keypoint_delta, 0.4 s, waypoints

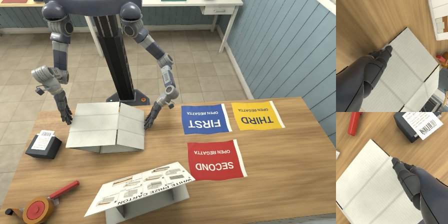R -463 757 479, 83 54 -14, -54 73 -42, 26, tips 55 104 74, 26 141 100, 5 148 107, -17 140 103, -40 122 85. L -138 832 500, -95 -6 -30, -7 -92 38, 28, tips 55 -104 74, 26 -140 101, 4 -154 102, -17 -146 97, -40 -124 84. Base. Camera 1745, 3 84 54, 100 -3 0

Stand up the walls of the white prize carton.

R506496499502494501510490505t501500500i501503497m499497503r500494506l500500500 L490509499502491503496483507i501497496m497504504r493505504l500500500 B500500500
